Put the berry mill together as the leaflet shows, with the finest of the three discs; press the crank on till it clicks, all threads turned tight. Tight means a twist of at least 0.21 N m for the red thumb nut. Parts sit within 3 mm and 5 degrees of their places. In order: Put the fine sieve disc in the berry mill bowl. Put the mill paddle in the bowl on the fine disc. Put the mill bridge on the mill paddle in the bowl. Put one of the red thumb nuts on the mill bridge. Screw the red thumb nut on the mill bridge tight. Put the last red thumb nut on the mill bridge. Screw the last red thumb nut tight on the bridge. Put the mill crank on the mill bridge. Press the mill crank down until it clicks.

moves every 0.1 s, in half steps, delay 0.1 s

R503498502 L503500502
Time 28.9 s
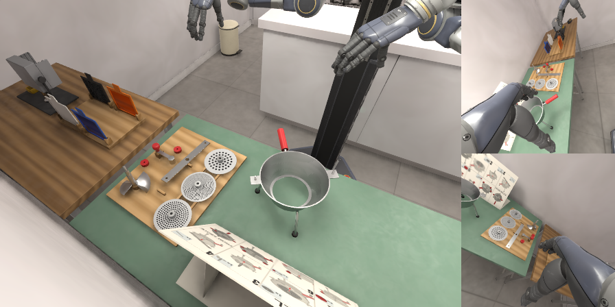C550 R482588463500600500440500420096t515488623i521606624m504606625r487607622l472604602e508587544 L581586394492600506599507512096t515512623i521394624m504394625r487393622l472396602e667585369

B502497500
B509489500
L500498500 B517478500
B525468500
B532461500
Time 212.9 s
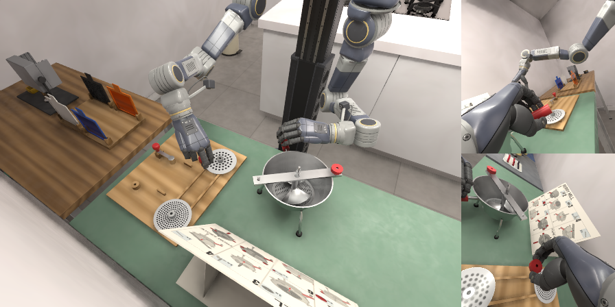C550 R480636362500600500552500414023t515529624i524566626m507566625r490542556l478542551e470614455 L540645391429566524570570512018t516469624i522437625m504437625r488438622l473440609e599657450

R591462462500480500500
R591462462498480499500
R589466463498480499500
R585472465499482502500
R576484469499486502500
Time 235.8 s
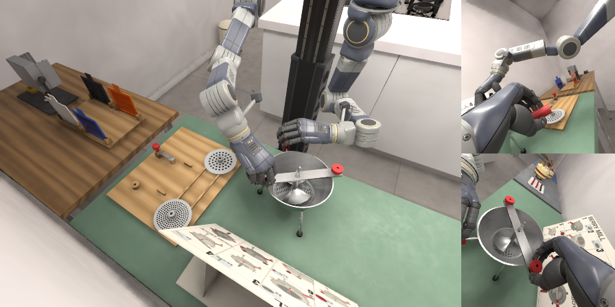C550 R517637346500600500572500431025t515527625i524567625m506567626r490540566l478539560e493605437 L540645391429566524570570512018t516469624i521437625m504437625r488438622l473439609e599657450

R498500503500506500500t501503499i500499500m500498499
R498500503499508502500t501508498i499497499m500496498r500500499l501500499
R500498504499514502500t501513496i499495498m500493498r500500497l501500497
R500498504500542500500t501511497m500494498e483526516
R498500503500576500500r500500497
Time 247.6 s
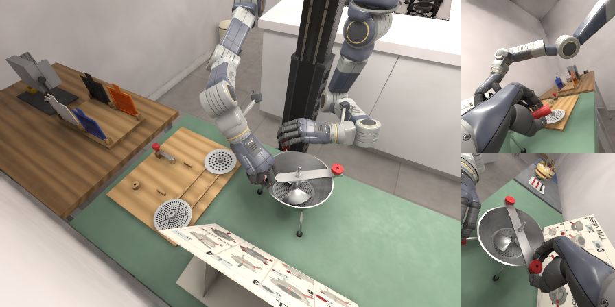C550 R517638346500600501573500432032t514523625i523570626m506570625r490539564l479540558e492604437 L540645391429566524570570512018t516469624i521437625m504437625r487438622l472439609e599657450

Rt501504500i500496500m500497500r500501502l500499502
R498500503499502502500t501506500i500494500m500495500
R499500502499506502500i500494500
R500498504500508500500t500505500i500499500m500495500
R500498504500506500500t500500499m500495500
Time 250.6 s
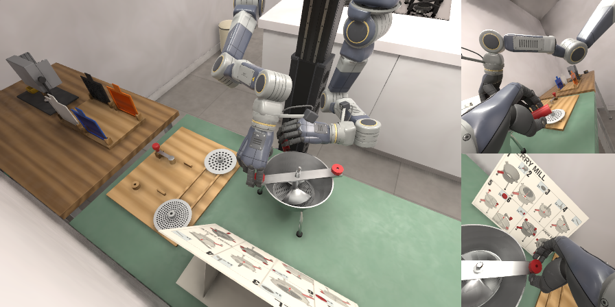C550 R517638346500600501469500405030t515524624i524569626m506569625r490541557l478542551e494612439 L540645391429566524570570512017t515469624i521437625m504437625r487438622l472439609e599657450

R499498502501402498500r500499506l500499503
R499498502499404497500r500499504l501499505
R501498503498412499500r500499503l500499504
R501498503498422499500r500500502l501499504
R502496504498446499500r500500502
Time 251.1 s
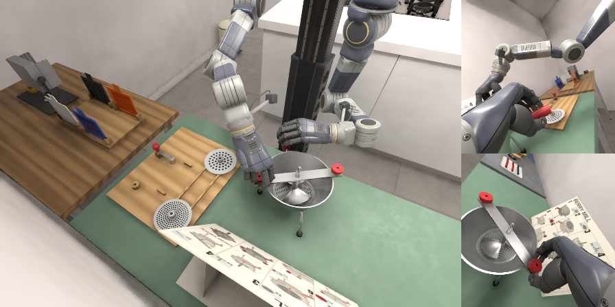C550 R517638347500600501554501416031t515524624i524570626m506570625r490540563l479540557e490609440 L540645391429566524570570512018t516469624i521437625m504437625r487438622l472439609e599657450

Rl500500502
R500500504r500500502
R498500503500500500500
Rr500501501
Rt500501500i500498500m500499500
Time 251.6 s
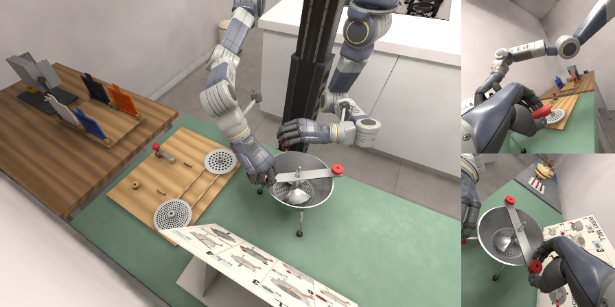C550 R517638347500600500573500431031t515524624i524570626m506570625r490539565l478539559e492604437 L540645391429566524570570512018t515469624i521437625m504437625r487438622l472439609e599657450

R501498503499502502500t500505500i500494500m500496500
R499498502499504502500
R498498503500506500500t500504500i499494500m500496500
R500498504500508500500t500501500i499498500m500499500
R500500504500508500500t500505499i499496499m500498499l500500499
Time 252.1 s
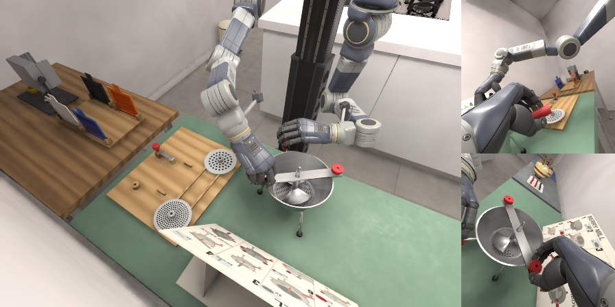C550 R517637346500600500571500430025t515527625i524566626m506567625r490540566l478539560e492605437 L540645391429566524570570512018t516469624i521437625m504437625r487438622l472439609e599657450

R498500503500508500500t501510497i499494498m500496498r500500497l501500497
R498500503500532500500t502513497i499493498m500495498
R498500503500568500500t502512497i499493498
R500498504500588500500t502510498r499500497l501501497e485532521
R501498503500596500500t502509498
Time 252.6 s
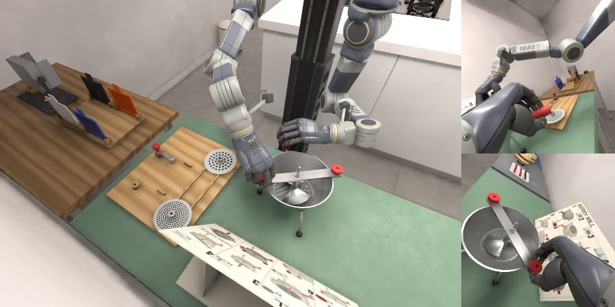C550 R517638346500600500548500412022t515529624i524566626m506566625r491540563l479539557e489610440 L540645391429566524570570512018t515469624i521437625m504437625r487438622l472439609e599657449

R501500503500598500500t502510498r500500497
R501498503500598500500t502512497i499492498m500495499r500501497l500500498
R501498503500598500500l500500498
R501498503500598500500r500501497l500500498
R499498502500592500500i498492498l500501498
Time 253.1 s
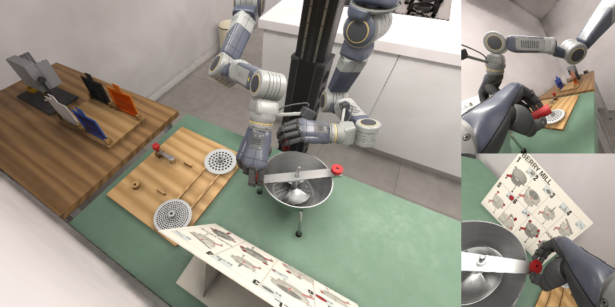C550 R517638347500600501460501408022t514529624i525565626m507566625r490541559l479540553e495611439 L540645391429566524570570512018t515469624i521437625m504437625r487438622l472439609e599657450

R499498502500582500500r500501498 Li499506499m501503499l501502499
R501498503500556500500t503511497i498494498
R500498504499524502500t503509498m499497499r499501499l500501499
R500498504r499501499
Ll500501500
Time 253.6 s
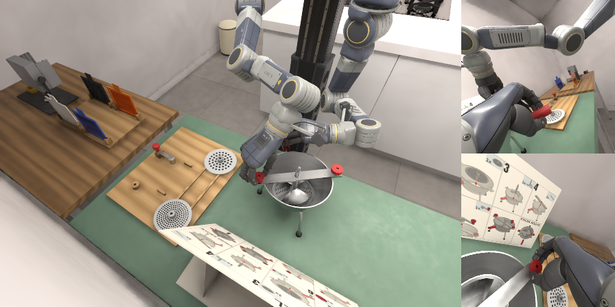C550 R517638347500600500415500447022t515528624i524565626m506565625r490542556l478541551e510603433 L540645391429566524570570512018t516469624i521437626m505437625r487438622l473439609e599657450

Rt502508498i499494499m500497499
R501498503498496499500t501504499i500497499m500499499
R501498503498490499500t500499500i500501500m501500500
R499498502501464498500t500498500i500502500m500502500e460518511
R499500502501430498500t500497500i500503500m500503500
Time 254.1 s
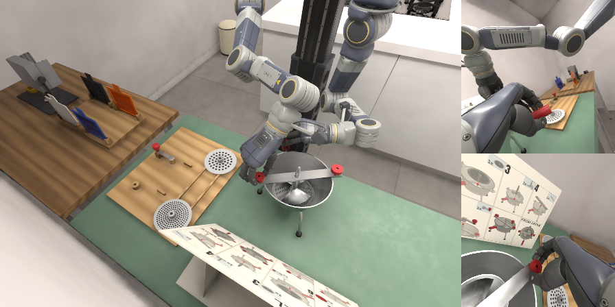C550 R517638346500600500417500444024t515528624i524566626m506566625r490543556l478542551e509604433 L540645391429566524570570512018t515469624i521437626m505437625r487438622l473439609e599657450

R500500504500408500500t500497500i500503500m500504500
R499498506500402500500m500502500
R500498504500402500500m500501500r500499502l500499501e444520529
R499498502498402499500r500499504l500498504
R499498502498402499500l501498506
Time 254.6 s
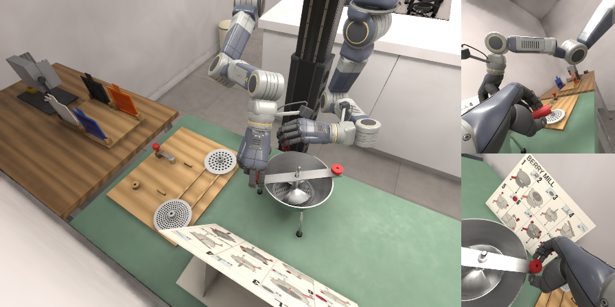C550 R517638347500600501483501401031t515524624i524570626m506570625r490542556l478542551e492613440 L540645391429566524570570512018t515469624i521437626m505437625r487438622l473439609e599657449

R499498502500404500500r500499506l500500504
R501498503500410500500r500500504l501500502
R501498503499418497500r500501503l500500502
R501498503498440499500r500500502
R501498503498472499500r500500502l500500502
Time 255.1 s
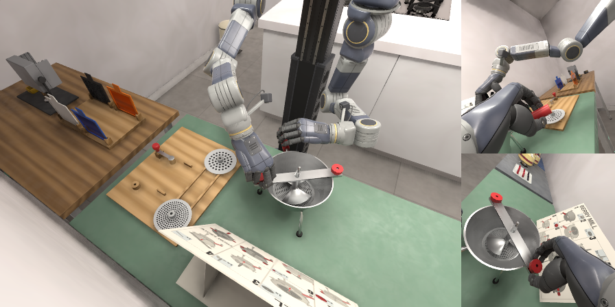C550 R517638346500600501564501423031t515524624i524570626m506570625r490541563l478540556e490606438 L540645391429566524570570512018t515469624i521437626m505437625r487438622l473439609e599657450

R501498506
Rr500499501l501500501
Rr500499501
Rt500505500i499494500m500496500l501499501
R499500502499504502500
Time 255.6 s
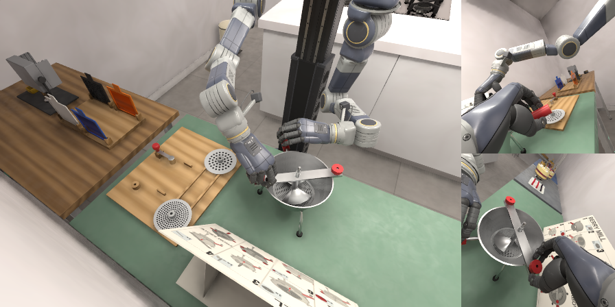C550 R517637347500600500573500431031t515524624i524570626m506570625r490541565l479540559e492604437 L540645391429566524570570512018t515469624i521437626m505437625r487438622l473439609e599657450

R499500502499506502500t500505500i500494500m500496500
R498500503500508500500t499500500i500499499
R498500503500508500500t500505499i500496499
R500500504500508500500t501510497i499494498m500496498r500500497l500501498
R500498504500526500500t501514496i499492498m500494498l501500497
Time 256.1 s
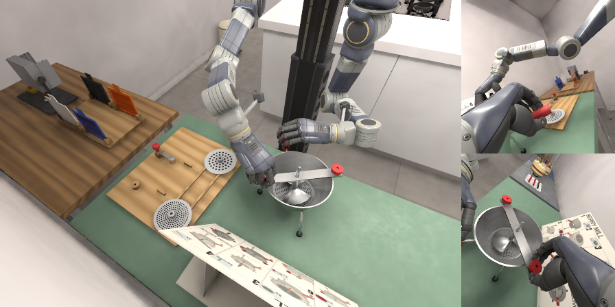C550 R517638346500600500569500428024t515527625i524566626m506567625r490540566l479539559e491605438 L540645391429566524570570512018t515469624i521437626m505437625r487438622l473439609e599657450

R498498503500560500500r500500497
R498498503500586500500t502510497r500500497l501500498
R501498503500594500500t502508498i498494498m500495498r500500497l500500498e495520511
R501498503500596500500t502510498i498493498l500500498
R501498503500598500500t502512497m500494498r500500497l500500498
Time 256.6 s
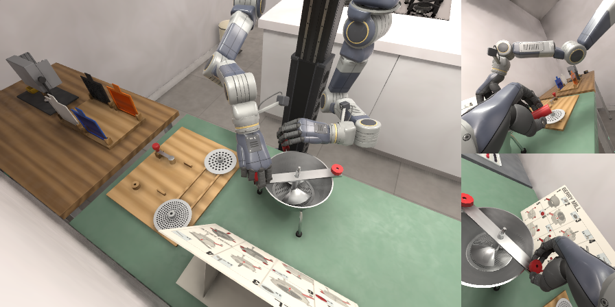C550 R517638347500600500518500402022t515528624i524564625m506566625r490540561l479539556e488612442 L540645391429566524570570512018t515469624i521437626m505437625r487438622l473439609e599657449

R501498503500598500500t502513497l500501498
R501498503500598500500t502511497m500495498r500501497l500501498
R501498503500594500500t502513497m500494498l500501498
R501498503500584500500
R501498503500562500500r500501499l500501499
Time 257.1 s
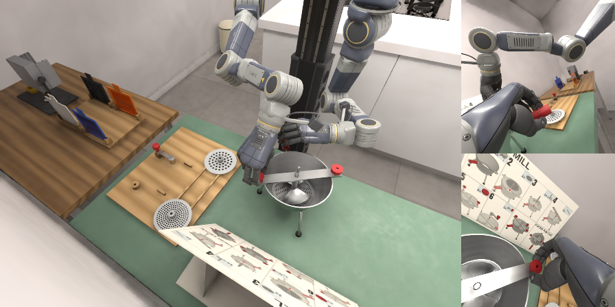C550 R517638347500600501434501425022t515528624i524565625m506566625r490541558l478540552e502608435 L540645391429566524570570512018t515469624i521437626m505437625r487438622l473439609e599657449

R500498504500530500500l500501499
Rt502510497m500495498r500501499
Rt502508498i499494499m500496499r500501499
R500498504500500500500
R501498503500498500500t501505499i499497499m500498499
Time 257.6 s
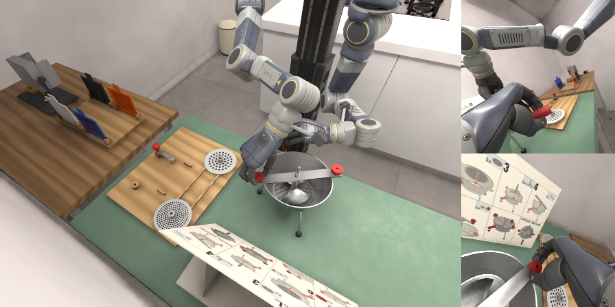C550 R517638347500600500415500447022t515528624i524565625m506566625r490542556l478541551e509603432 L540645391429566524570570512018t516469624i521437626m505437625r487438622l473439609e599657449

R501498503500492500500t500501500i500500499m500499500
R501498503498472499500t500499500i500501500m500501500r500499501e466516509
R499500502498436499500t500498500i500502500m500503500
R498500503500410500500t500497500i500503500m500504500
R497498505500402500500t499497500i500503500m500503500
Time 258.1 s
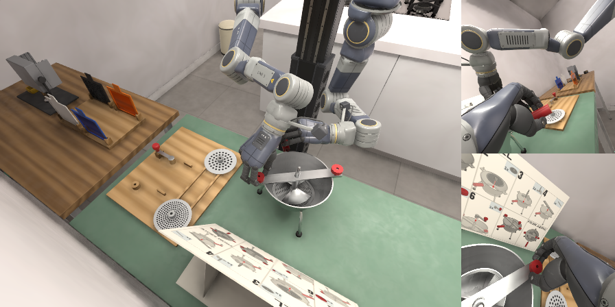C550 R517638346500600500431500427025t516526624i524566626m506567625r490541557l478542551e502607435 L541645391429566524570570512018t515469624i521437626m505437625r487438622l473439609e599657450

R498498503500402500500m500501500
R501498503500402500500i500502500r500500502l500499503e455506519
R501498503498402499500r499501504
R499498502498404499500r500499506l501498506
R499498502499408497500r500499503
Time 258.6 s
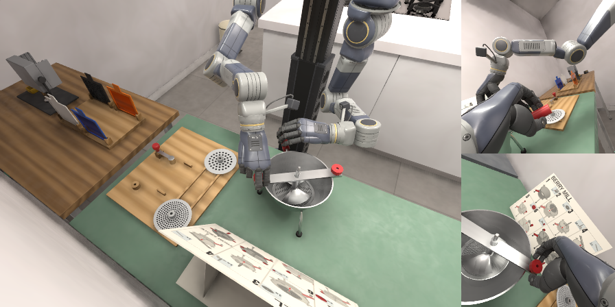C550 R517638347499600501516501401031t515524624i524570625m506570625r490541559l478541553e488612441 L540645391429566524570570512018t515469624i521437626m505437625r487438622l473439609e599657450

R499496502499416497500r500500502l500500503
R501498503498434499500r500500502l500500502
R502498504497466501500l500500502
Rr500500502
Rr500500502
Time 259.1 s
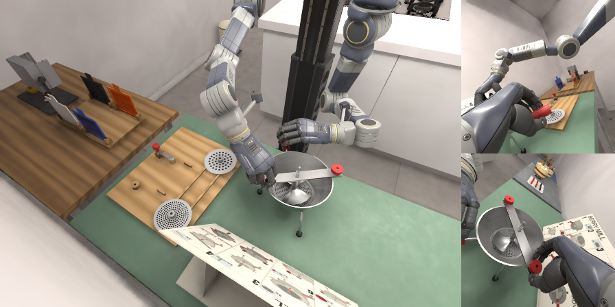C550 R517638346500600500573500431032t515524624i524570625m506570625r490540564l478539558e491604437 L540645391429566524570570512018t516469624i521437626m505437625r487438622l473439609e599657450

R498498503500500500500 Lt501489497i500507498m499503499l499501500
hold
hold
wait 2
R500500504
R498502503
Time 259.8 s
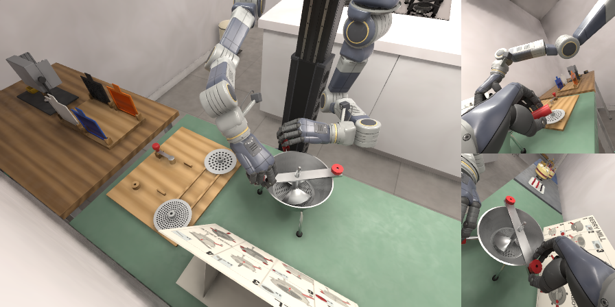C550 R517638346500600500573500432032t515524624i524570625m506570625r490540566l478539559e491604437 L540645391429566524570570512017t516469624i521437626m504437625r487438622l472439609e599657450

hold
hold
hold
R501498503500504500500t500505500i500495500m500495500
R500498504500506500500
R500498504500506500500t500505500i500495500m500495500
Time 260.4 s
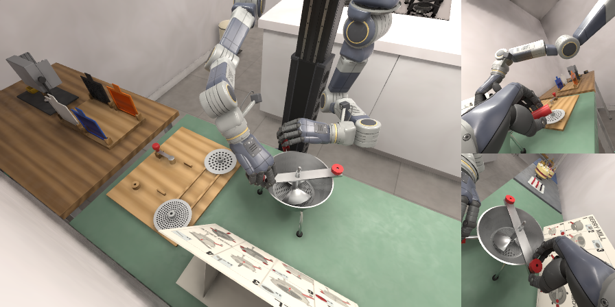C550 R517638346500600500572500431030t515524624i524569625m506569625r490540566l478539559e491604437 L540645391429566524570570512017t516469624i521437626m504437625r487438622l472439609e599657450

R500498504500506500500t500505500i500499500m500500499
R500500504500508500500t500504499i499497499m500498499
R501500503500514500500t501509497i499495498m500495498r500500498l501500498
R501498503500542500500t502512496i499493498m500492498r500500497 Lt500489497r501503499l501502500
R500498504500574500500t502509498i499495499m500495499l501500497
